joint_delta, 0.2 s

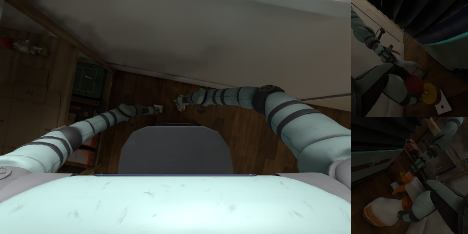R joints 60 22 -102 55 -37 6 67, 365 -40 212, 5 0 -100, -5 100 0, 41, tips 13 13 104, 18 66 105, 3 68 105. L joints 32 31 -62 55 -51 23 39, 313 147 190, 8 -10 -99, -12 99 -11, 44, tips 13 -11 104, 18 -68 105, 4 -68 105. Torso joints 23. Base. Head 0 62. Camera 285 1 1035, -1 0 -100, 0 -100 0

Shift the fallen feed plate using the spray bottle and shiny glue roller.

R495497506492497505494503t500497500i500502500m500500500 L500502499504500499502485t503462487i499523495m501514497
